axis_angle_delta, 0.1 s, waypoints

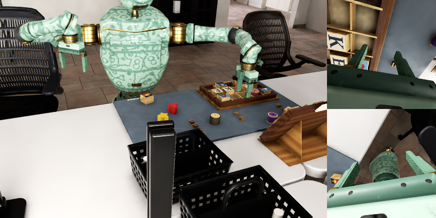R 397 -303 195, 1 -1 -100, -51 -86 0, 110. L 530 492 91, 0 1 -100, 98 21 0, 64. Base. Camera 1687 -102 681, -86 15 -49, 16 99 3

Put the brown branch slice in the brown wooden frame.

right position: 0.0 0.0 0.0; rotation: 0.15 0.99 0.07 0.6
left position: 7.5 -9.8 -0.2; rotation: -0.75 -0.58 -0.31 0.9
base: 0.0 0.0 0.0
